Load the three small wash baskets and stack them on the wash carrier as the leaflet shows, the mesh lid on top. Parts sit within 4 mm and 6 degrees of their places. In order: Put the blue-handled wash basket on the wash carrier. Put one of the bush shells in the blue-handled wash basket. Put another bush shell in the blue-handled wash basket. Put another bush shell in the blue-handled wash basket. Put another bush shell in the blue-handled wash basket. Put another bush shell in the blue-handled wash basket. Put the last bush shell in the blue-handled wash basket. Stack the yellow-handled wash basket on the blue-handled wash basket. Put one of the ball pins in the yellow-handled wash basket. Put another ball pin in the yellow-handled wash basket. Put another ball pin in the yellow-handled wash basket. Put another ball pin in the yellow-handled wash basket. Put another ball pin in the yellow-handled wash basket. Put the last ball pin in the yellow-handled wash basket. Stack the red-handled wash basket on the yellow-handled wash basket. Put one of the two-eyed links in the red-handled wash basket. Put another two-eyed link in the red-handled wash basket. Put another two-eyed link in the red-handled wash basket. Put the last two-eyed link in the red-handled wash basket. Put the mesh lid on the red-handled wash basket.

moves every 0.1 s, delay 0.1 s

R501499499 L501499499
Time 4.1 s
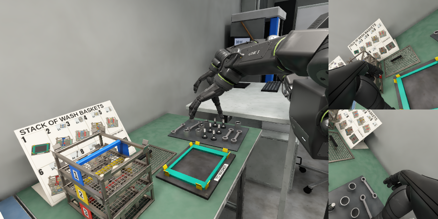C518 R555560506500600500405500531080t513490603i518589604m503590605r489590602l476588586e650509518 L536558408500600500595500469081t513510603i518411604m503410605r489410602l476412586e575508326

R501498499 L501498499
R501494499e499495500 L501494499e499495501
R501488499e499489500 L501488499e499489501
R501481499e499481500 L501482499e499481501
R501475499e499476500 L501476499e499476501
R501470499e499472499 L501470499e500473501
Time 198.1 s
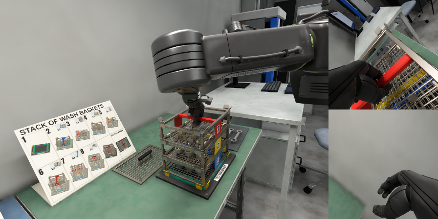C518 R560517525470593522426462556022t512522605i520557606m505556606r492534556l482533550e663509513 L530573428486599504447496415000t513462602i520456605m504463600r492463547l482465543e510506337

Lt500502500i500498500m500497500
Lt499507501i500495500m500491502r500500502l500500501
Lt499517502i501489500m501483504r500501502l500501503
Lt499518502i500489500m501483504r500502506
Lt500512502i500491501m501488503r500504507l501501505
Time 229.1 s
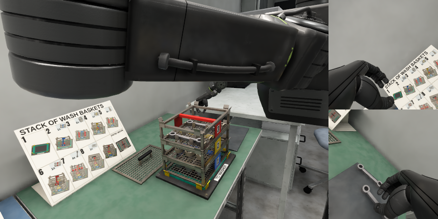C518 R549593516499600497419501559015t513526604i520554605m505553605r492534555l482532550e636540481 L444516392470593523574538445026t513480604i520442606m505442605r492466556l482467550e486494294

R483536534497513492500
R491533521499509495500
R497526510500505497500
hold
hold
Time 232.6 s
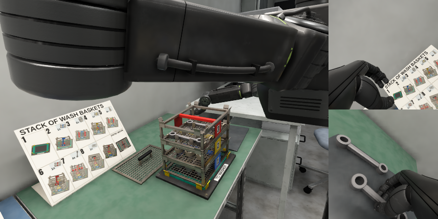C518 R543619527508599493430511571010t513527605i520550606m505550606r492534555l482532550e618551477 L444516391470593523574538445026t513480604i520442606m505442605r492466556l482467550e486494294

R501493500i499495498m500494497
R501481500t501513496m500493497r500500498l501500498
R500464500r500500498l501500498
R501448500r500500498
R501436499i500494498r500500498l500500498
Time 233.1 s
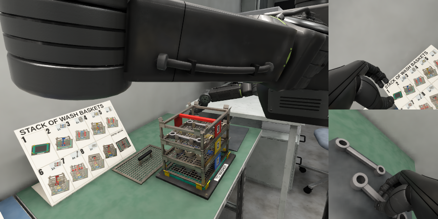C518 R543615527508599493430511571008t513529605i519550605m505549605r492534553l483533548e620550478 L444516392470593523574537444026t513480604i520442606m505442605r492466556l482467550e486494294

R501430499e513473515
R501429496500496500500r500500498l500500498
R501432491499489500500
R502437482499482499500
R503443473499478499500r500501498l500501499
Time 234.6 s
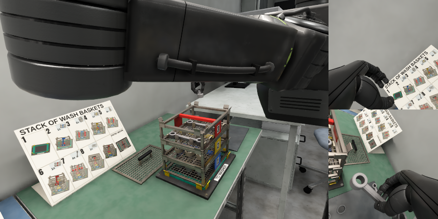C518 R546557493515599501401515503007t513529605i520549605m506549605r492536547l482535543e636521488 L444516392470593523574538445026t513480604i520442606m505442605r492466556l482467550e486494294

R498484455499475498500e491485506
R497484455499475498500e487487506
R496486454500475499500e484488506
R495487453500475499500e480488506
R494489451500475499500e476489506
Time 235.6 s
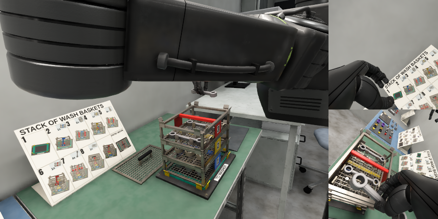C518 R543549454515598513424520438007t513529605i520549605m506549605r492536547l482535543e620511492 L444516391470593523574538445026t513480604i520442606m505442605r492466556l482467550e486494294

R500531472500483499500
R502541482500485499500
R503544492500488500500
R503540497
R503529500
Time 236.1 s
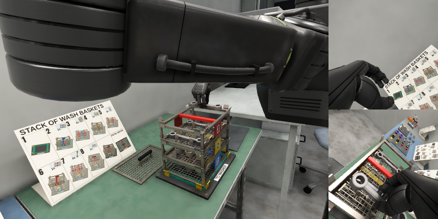C518 R543564445513598517440521423007t513529605i520549605m506549605r492536547l482535543e615518491 L444516391470593523574538445026t513480604i520442606m505442605r492466556l482467550e486494294

R502516501
hold
hold
hold
R503505499
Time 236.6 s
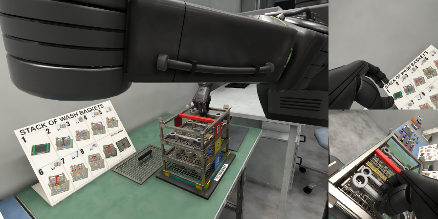C518 R543570445513598517441521422007t513529605i520549605m506549605r492536547l482535543e616520491 L444516391470593523574538445026t513480604i520442606m505442605r492466556l482467550e486494294

R505512499501499501500
R506517500
R505518501
R503516501
R502514500
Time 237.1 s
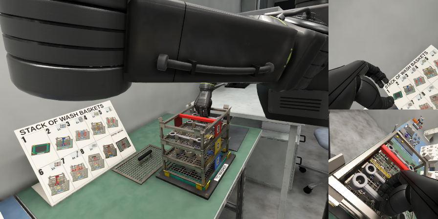C518 R544576446512598517441521422007t513529605i520549605m506549605r492536547l482535543e617522490 L444516391470593523574538445026t513480604i520442606m505442605r492466556l482467550e486494294

R501508500
hold
hold
hold
hold
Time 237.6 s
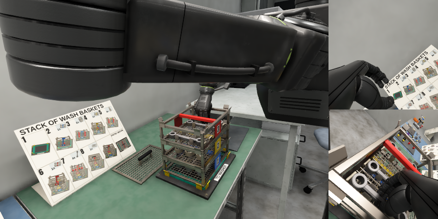C518 R544579446512598518441521422007t513529605i520549605m506549605r492536547l482535543e617523490 L444516391470593523574538445026t513480604i520442606m505442605r492466556l482467550e486494294

R502500500t501506498i499498499m500496499
Rt500499500i500499500m500499500
Ri500501500m500501500
Rt500498500i500501500m500502500
Rt500498500i500502500m500502500
Rt500498500i500503500m500502500
R501499499i500502500
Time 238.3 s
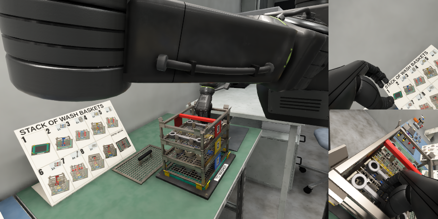C518 R545579446512598518441521422012t513526605i520551605m506551606r492536547l482535543e617523490 L444516391470593523574538445026t513480604i520442606m505442605r492466556l482467550e486494294

Rt500498500
hold
hold
R501493499500501501500i500499500
R500482499500502501500
R496467499501505502500e497485503
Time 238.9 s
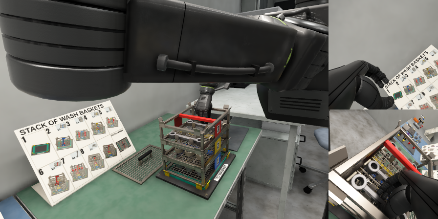C518 R545578446512598518441521422015t513525605i520553605m506553606r492536547l482535543e617523490 L444516391470593523574538445026t513480604i520442606m505442605r492466556l482467550e486494294

R491454500501509504500m500501500r500500501l500500501
R485447503502513505500t500501500i500501500m500501499r500499504l501498502
R479447509502516506500r500499503l500499504
R474454517502518507500r500499505l500499503
R469462526501519507500r500499504
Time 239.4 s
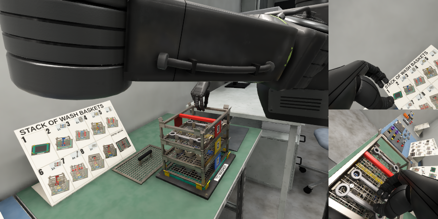C518 R539559447508598518428519433015t513525605i520553605m506553605r492535551l482533546e615515492 L444516391470593523574538445026t513480604i520442606m505442605r492466556l482467550e486494294

R466473534501520508500r500499504l500500503
R463482540501520508500
R464492544501521509500
R466499545500522509500l500500501e493500500
R470506547499522508500
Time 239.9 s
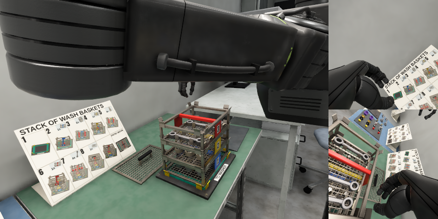C518 R523549462503599517410510457015t513525605i520553605m506553605r492533555l482533549e611513492 L444516391470593523574538445026t513480604i520442606m505442605r492466556l482467550e486494294

R474510547499522508500
R479514549498523507500
R484516549498523506500
R489519551497523505500
R493522551496523504500
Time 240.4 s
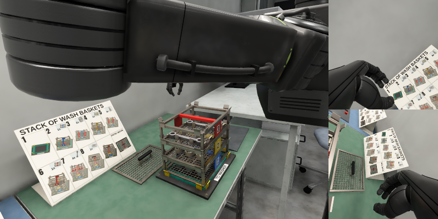C518 R512554482499599513401501488015t513525605i520553605m506553605r492534555l482533549e609516491 L444516391470593523574538445026t513480604i520442606m505442605r492466556l482467550e486494294

R498525552496523503500
R503529553496523502500
R507533553496523501500
R510539552495523500500
R512545548495523499500
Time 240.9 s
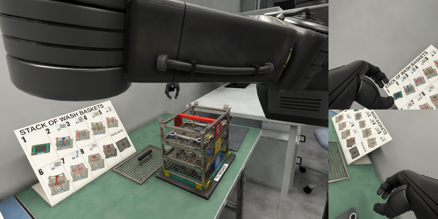C518 R511565503499600506402498521015t513525605i520553605m506553605r492533555l482533549e609521490 L444516391470593523574538445026t513480604i520442606m505442605r492466556l482467550e486494294

R513551544495522497500e490515495
R513557536496521497500e487517494
R512562528497520496500
R510564518498517497500
R507564510499512498500
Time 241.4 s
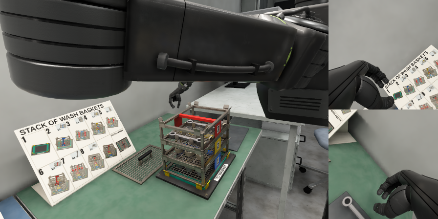C518 R515585519503600498412504547015t513525605i520553605m506553605r492534555l482533549e606526489 L444516392470593523574538445026t513480604i520442606m505442605r492466556l482467550e486494293

R504557504500507499500
R503547500500503499500
R502532499
R502517498
hold
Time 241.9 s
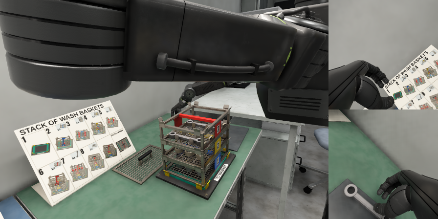C518 R516607521505600496418507556015t513525605i520553605m506553605r492534555l482533549e599536484 L444516392470593523574538445026t513480604i520442606m505442605r492466556l482467550e486494293

R502501499
hold
hold
R502507500t500497500i500504500m500503500
R502514500
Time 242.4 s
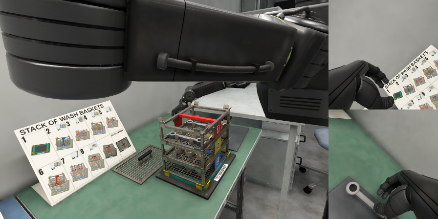C518 R517609521505600496418506556016t513525605i520554605m506554605r492534555l482533549e599537483 L444516391470593523574538445026t513480604i520442606m505442605r492466556l482467550e486494293

R503521499
R502523499
R502522499
R502519499501501501500
R501513499
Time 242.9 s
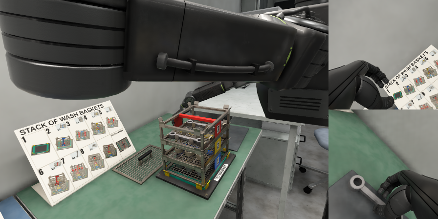C518 R517618521505600496418507556022t513522605i520557605m506556605r492533555l482533549e595541480 L444516391470593523574538445026t513480604i520442606m505442605r492466556l482467550e486494293

R501506499
hold
hold
Rt500504500i500498500m500498500
Rt500507500i500496500m500495500
Ri500495500
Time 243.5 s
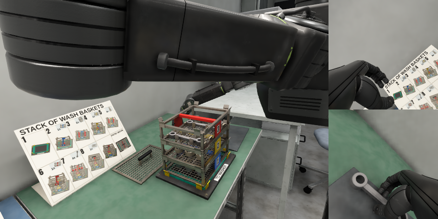C518 R517619521505600497418505557021t513523605i520557605m506556605r492534555l482533549e595542479 L444516391470593523574538445026t513480604i520442606m505442605r492466556l482467550e486494293

Rt500506500i500495500m500495500
Rt500505500i500495500m500495500
Rt500502500i500495500m499500500
Rt500503499i499499500m499499500
Rt501508497i499498499m499497498
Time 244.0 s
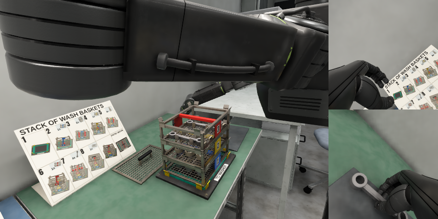C518 R517619521505600497418505557010t513529605i521551606m505552606r492534555l482533549e595542480 L444516391470593523574538445026t513480604i520442606m505442605r492466556l482467550e486494293

Rt501513495i499496498m500494497r500500498l501500498
Rt501514495i499495498m500493497
R502498500i499494498r500500497
R501487500t501512496l500500498
R501474500r500500498e509485511
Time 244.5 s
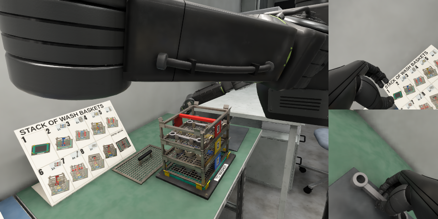C518 R517619521505600497418506557007t513531604i520551605m505551605r492533553l482533548e595542480 L444516391470593523574538445026t513480604i520442606m505442605r492466556l482467550e486494293

R500456499r500500498l500500498
R502443499
R502434499r500500498l500501498
R501430499500499500500
R501428497499496499500r500500498l500501498
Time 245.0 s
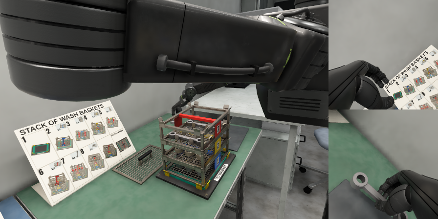C518 R517597522504600497418505557007t513531604i520551605m505551605r492533550l482534545e603531487 L444516391470593523574538445026t513480604i520442606m505442605r492466556l482467550e486494293

R502428493499491499500
R505430484499487499500e517471509
R507434475499483499500r499501499l500501499e518472508
R510440464499480499500e520475506
R512447455499478499500e521481504
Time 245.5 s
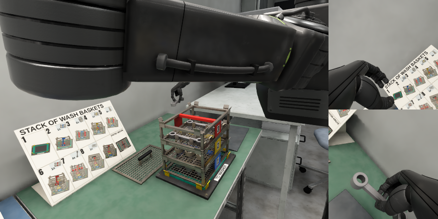C518 R519569515506600498409506542007t513531604i520551605m505551605r492534548l482535543e611520491 L444516392470593523574537444026t513480604i520442606m505442605r492466556l482467550e486494293

R513455447499477499500e518483503
R514462443499476499500t500512496r500501499
R513469441499475498500
R512475440499475498500
R509479440499475498500
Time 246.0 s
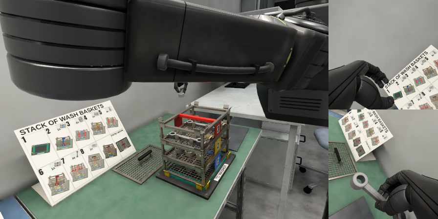C518 R524554492508600501401508509007t512531604i520551605m505551605r492535547l482535543e619514492 L444516391470593523574538445026t513480604i520442606m505442605r492466556l482467550e486494294

R507483439499475499500
R505485439499475499500
R503488438499475498500
R500489438499476498500
R498491437499475498500
